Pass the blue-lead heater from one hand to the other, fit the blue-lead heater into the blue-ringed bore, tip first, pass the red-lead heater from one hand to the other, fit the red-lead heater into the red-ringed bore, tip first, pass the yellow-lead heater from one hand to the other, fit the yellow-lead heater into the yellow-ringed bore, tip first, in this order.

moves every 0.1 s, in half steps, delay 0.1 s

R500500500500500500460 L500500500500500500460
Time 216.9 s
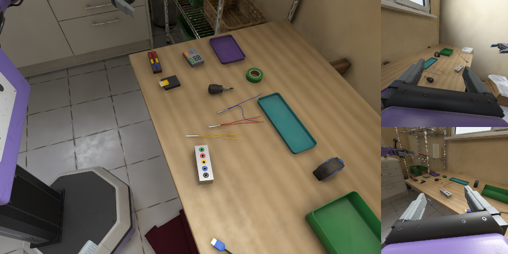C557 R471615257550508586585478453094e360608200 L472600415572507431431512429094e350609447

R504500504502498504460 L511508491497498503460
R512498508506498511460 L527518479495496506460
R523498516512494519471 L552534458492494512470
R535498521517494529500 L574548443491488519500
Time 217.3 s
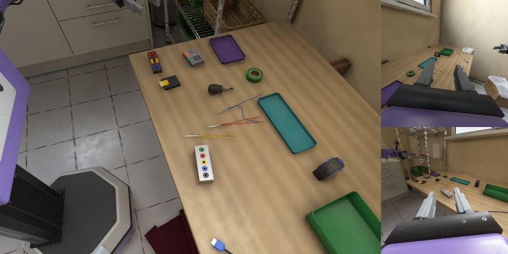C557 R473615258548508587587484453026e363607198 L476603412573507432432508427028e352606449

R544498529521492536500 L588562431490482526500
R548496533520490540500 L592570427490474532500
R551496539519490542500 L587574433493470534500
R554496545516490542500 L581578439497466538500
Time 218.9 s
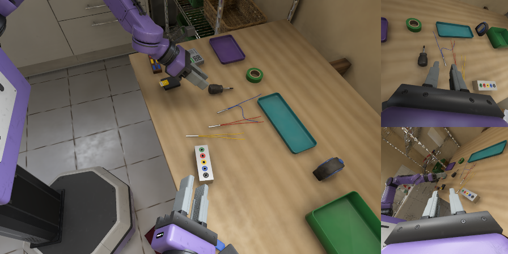C557 R504613289516523596575560473026e424590193 L516644378573568492506481402028e420568432

L524544468508466535500
L523542469510466536500
L520542469510468534500
L517540470510468534500
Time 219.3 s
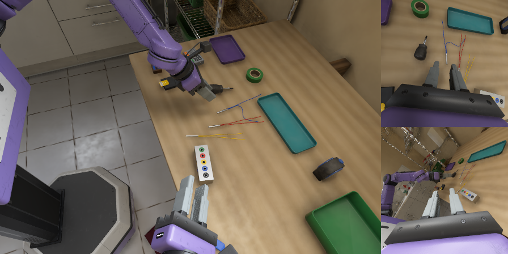C557 R504613289516523596576559472026e424590193 L520651373557582509529490405028e432567416

L513534474508474529500
L511524480507478522500
L507516487503486514500
hold
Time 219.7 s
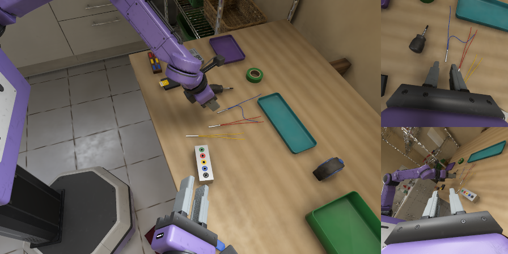C557 R505613289517523596576559472026e424590192 L523656369542589519543500410028e439570404

hold
hold
L501502501500500500494
L513514507
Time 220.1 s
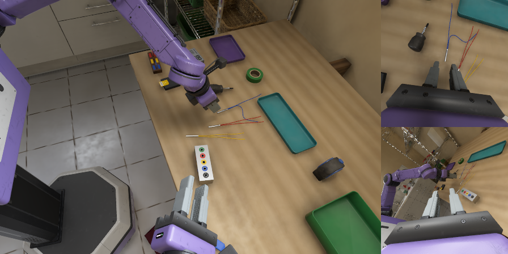C557 R504613289517523596576559472026e424590193 L523657369541589520543500410022e440571404

L526530510500502500500
L534542513
L536546511
L527542509501500499500
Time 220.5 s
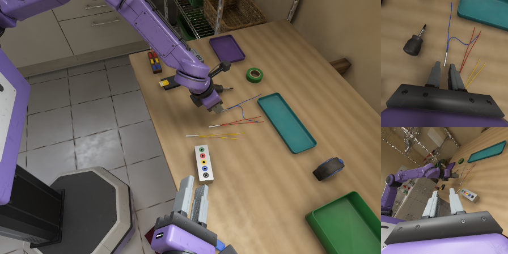C557 R505613289517523596576559472026e424590192 L527662371541589519543500410022e442577402

L519534506
L507522504
hold
hold
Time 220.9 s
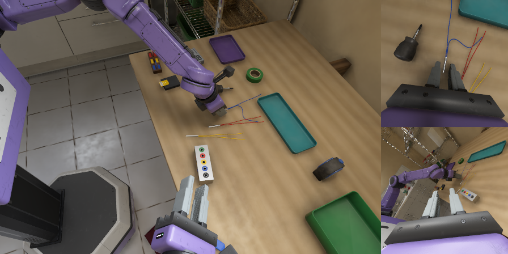C557 R504613289517523596576559472026e424590193 L530667371542589520543500410022e443581400

hold
hold
L500500500500500500478
hold
hold
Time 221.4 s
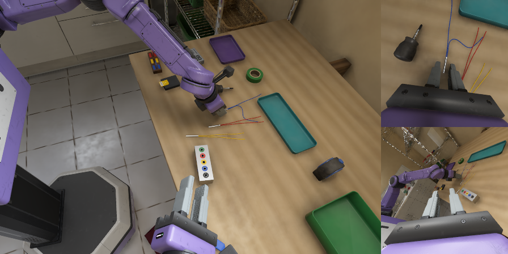C557 R504613289517523596576559472026e424590193 L530667371542589520543500410006e443581400

hold
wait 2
L491478495
L478456488500502500500
L468432476500506494500
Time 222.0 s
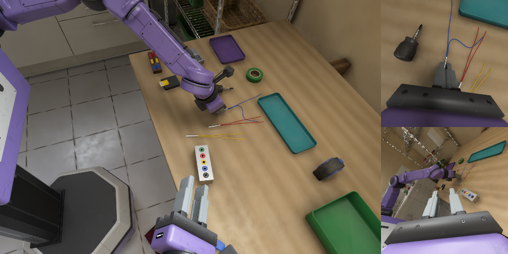C557 R505613289516523596576559472026e424590193 L529664371542589520542500409005e442578401

L460428463499514486500
L461434453499522477500
L464444448500526470500
L465452443500530467500
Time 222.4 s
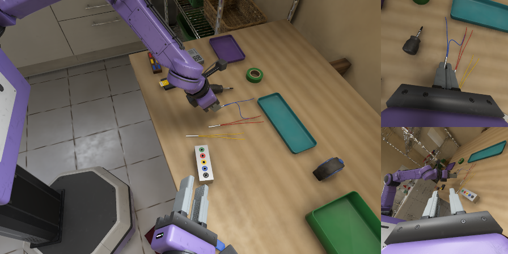C557 R504613289516523596576559473026e424590193 L523654365551584516535497406005e438568405

R502500504 L465456441500532465500
R505506521500498503500 L464456439499532466500
R512512546500498508500 L464456439499532463500
R520522578502496515500 L465454441499532463500
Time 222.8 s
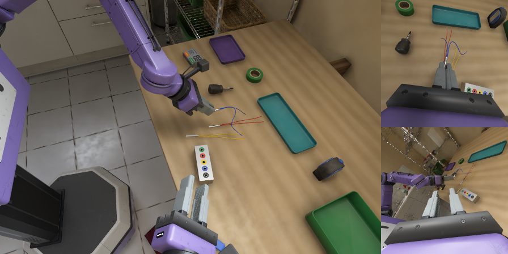C557 R505613292515523596575561473026e427590194 L516645354571570504514491401005e434562408

R525530602504496520500 L465456441499532463500
R529536619504496522500 L466454439500532465500
R529538625504496522500 L464454439500532465500
R523538622504496520500 L465456441500532465500
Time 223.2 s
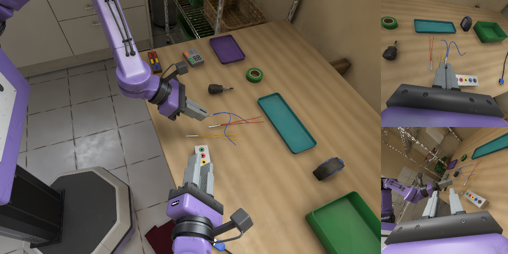C557 R509618307510523597569569476026e442588203 L511639345582556491496490401005e432560410

R514538614502498515500 L464458445499530466500
R505532595502500510500 L471466454499524472500
R498524569 L477474466499518480500
R499514540 L486484479500510489500
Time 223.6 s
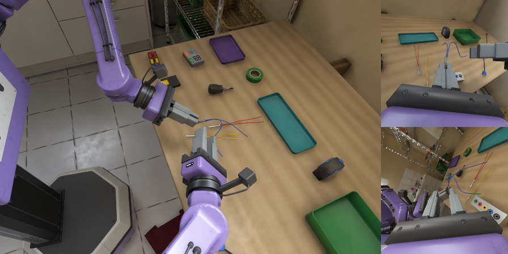C557 R511624326506523597563575478026e453589213 L506632336589540477478493403005e432560412

L493492490500506494500
R500502503500500500500
hold
hold
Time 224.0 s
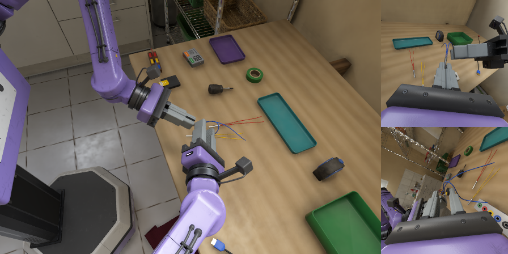C557 R511625329507522597563575478026e455590215 L504630334589537473474493404005e432560412

hold
hold
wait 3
R498504514501500501500
R497508527501502501500
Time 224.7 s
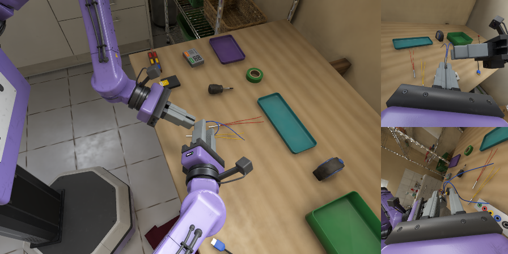C557 R511625329506523597563575478026e455590215 L504631334589537473474493404005e432561412

R496510534
R498508531
hold
hold
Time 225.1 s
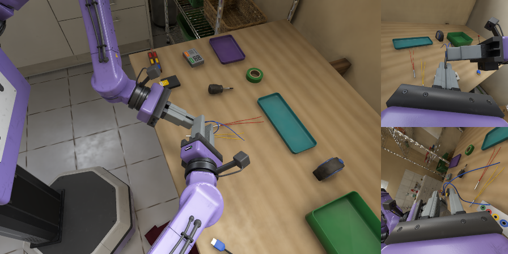C557 R511627334507522597562575479026e457591218 L504631334589537473474493404005e432560412

hold
R500500500
R500500500499500501474
hold
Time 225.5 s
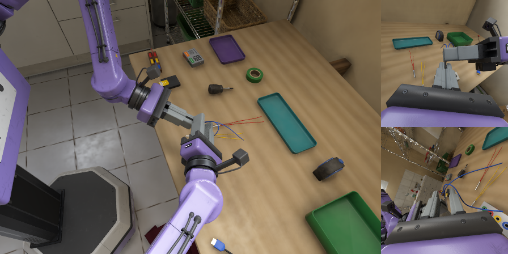C557 R511627335507522597562576478026e457591218 L504631334589537473474493404005e432561412

hold
hold
hold
hold
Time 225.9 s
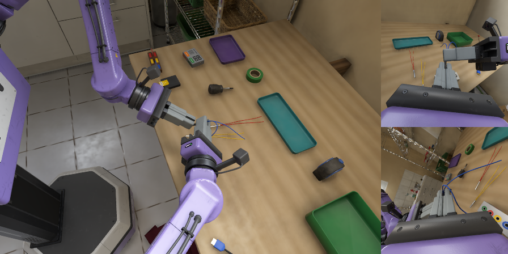C557 R511627335507523597561576478005e457591218 L504631334589537473474493404005e432561412

hold
hold
L500500500500500500512
hold
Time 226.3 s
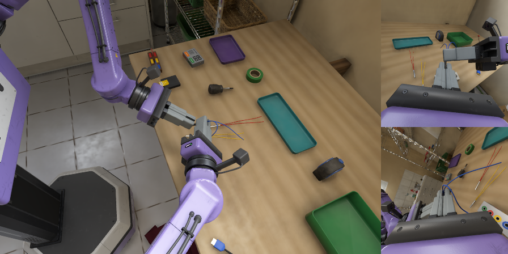C557 R511627335507523597561576478005e457591218 L504631334589537473474493404017e432561412

hold
hold
L497500500
L482498505
L464498513500498500511
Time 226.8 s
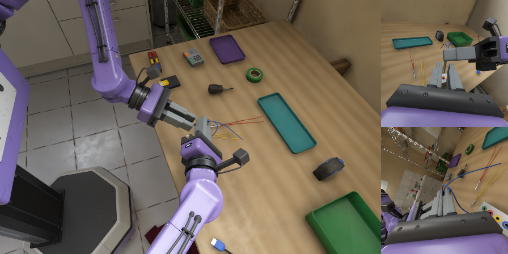C557 R511627335507523597561576478005e457591218 L503631334589537473474493404017e432560412

R499500499498504496500 L456506522502494507500
R498502496495508487500 L460516528503488517500
R498504490491514481500 L479528532504484528500e489478498
R498508487486518474500 L496536534504480534500
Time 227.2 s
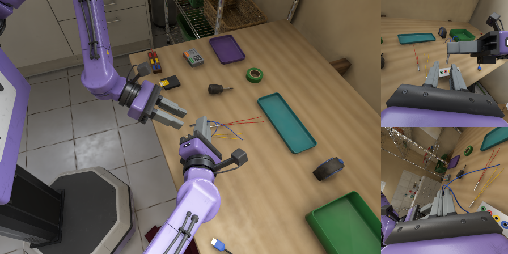C557 R511627334514525596565570472005e456590216 L497634339586546480481492402028e429558414

R498510485485520469500 L507540534504478539500
R498514485482522467500 L510542534504478539500
R498516485480522465500 L508540532504480539500
R499518483482524467500 L508540532504480539500
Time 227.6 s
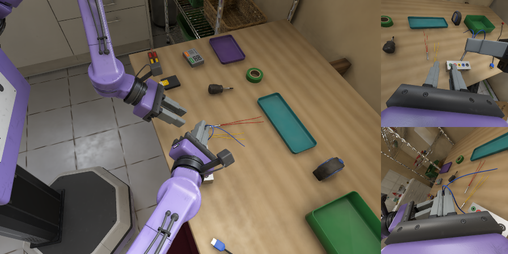C557 R511630331529530591572556459005e453588213 L498640344577563490494492401028e429556412

R499520483482524467500 L507536531504480537500
R499524483482524467500 L507534528503480535500
R499526483482524467500e499496499 L507528522503484530500
R497530483482524467500 L503522517504488522500
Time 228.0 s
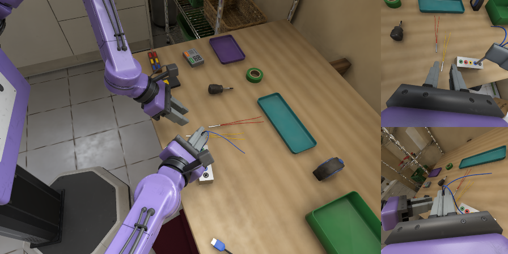C557 R511634328549531581574533442005e452588211 L500646349562579500507494400028e431556410

R497532483483524465500 L502512510502494513500
R497534483483524465500 L500506506
R497538483482524467500
R497538483482522470500
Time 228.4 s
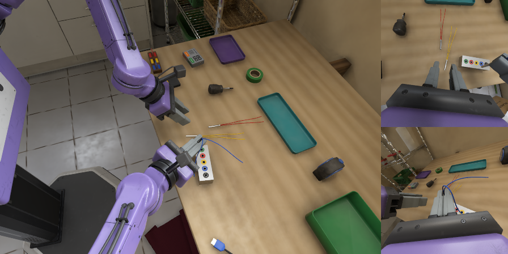C557 R510640325565528570570512430005e453590212 L500647350559581501509495401028e431557409

R497532486485518475500
R498524490491514481500
R498514493
hold
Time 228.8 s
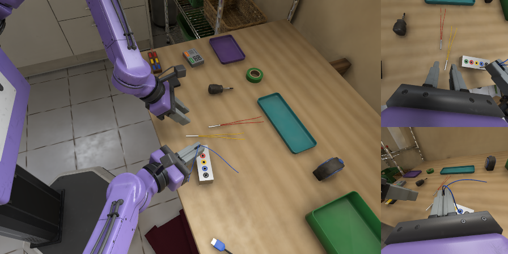C557 R510644323573524564565501424005e455593215 L500647350559581501509495401028e431557409

hold
hold
R514502485
R526506472
R533514465
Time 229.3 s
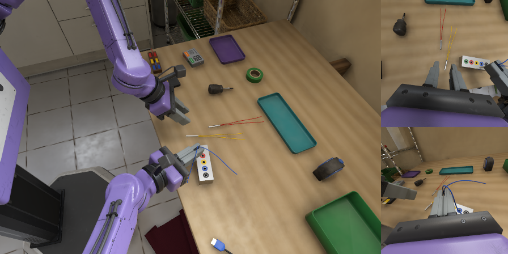C557 R511644322573524564565501424005e454593214 L500647350559581501509495401028e431557409

R529522469
R518528481
R510528490
R501522496
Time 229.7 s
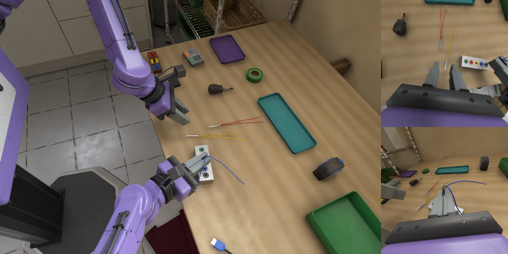C557 R515648318573524564565501424005e452595212 L500647350559581501509495401028e431557409

hold
hold
hold
hold
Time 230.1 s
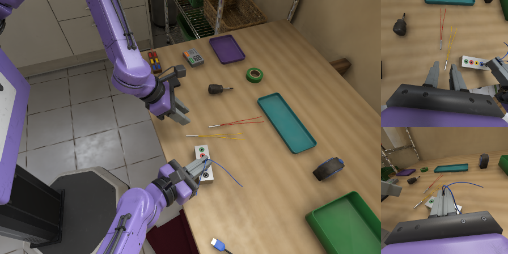C557 R515650317573524564565501424005e452596212 L500647350559581501509495401028e431557409

hold
hold
R500500500
R501502501
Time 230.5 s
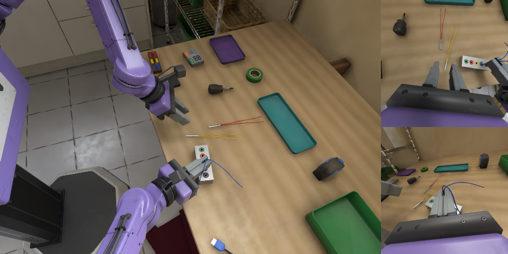C557 R515650317573524564565501424005e452596212 L500647350559581501509495401028e431557409

R501504501
R500504500
R500506500
R500506500
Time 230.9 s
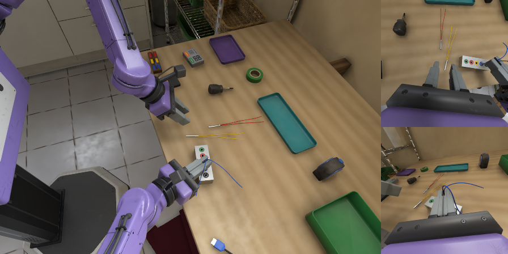C557 R515650317573524564565501424005e453596213 L500647350559581501509495401028e431557409

R500506500
R500508500
R500510500
R500512500
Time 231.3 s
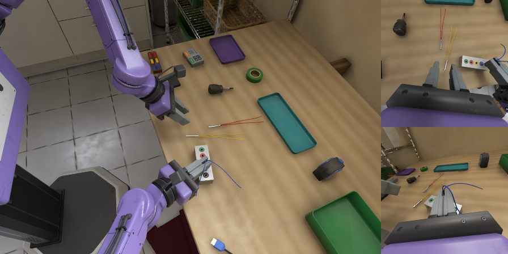C557 R515652317573524564565501424005e453597213 L500647350559581501509495401028e431557409

R500512500
R500514500
R500514500
R500514500
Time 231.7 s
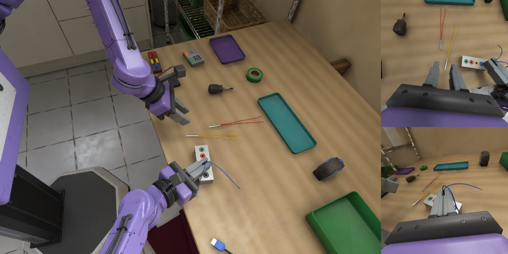C557 R515654317573524564565501424005e453598214 L500647350559581501509495401028e431557409

R500514500
R499514499
R499512499
R500510500
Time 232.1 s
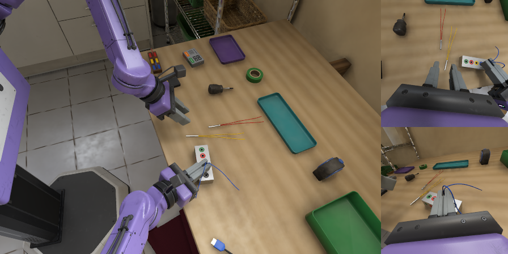C557 R515656317573524564565501424005e453599214 L500647350559581501509495401028e431557409

hold
hold
hold
hold
